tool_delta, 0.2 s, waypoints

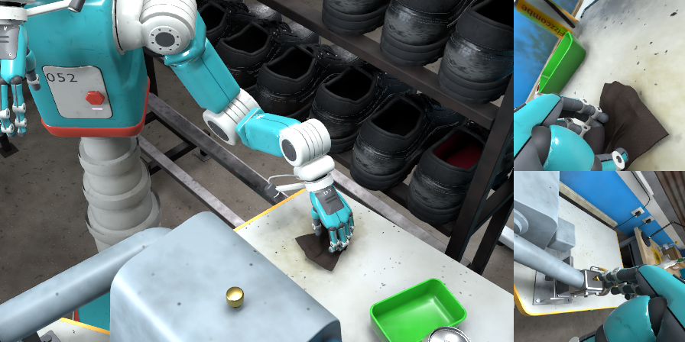R -251 442 524, 0 100 0, 0 0 -100, 63, tips 10 -8 81, 14 69 82, 3 70 83, -8 70 80, -19 69 68. L 115 780 602, 1 100 -2, -56 2 83, 27, tips 10 -13 82, 14 -50 83, 3 -49 82, -8 -44 80, -18 -46 72. Camera 1550, 0 72 69, 100 -1 0

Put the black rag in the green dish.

R500500500500500500500 L488513501500500500501t500500500i500499500m500501500r500499500l500500500
